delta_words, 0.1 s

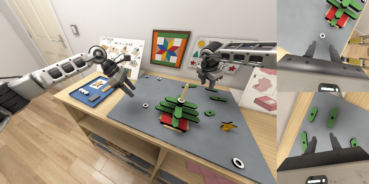R 394 304 434, 41 91 10, 25 0 -97, 44. L -30 282 351, 60 80 -5, -8 0 -100, 44. Base. Head 1 39. Camera 401, 0 63 77, 100 0 0

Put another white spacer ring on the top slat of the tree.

R left 1 up 1 tipaway 0 L right 0 B500500561 E500500
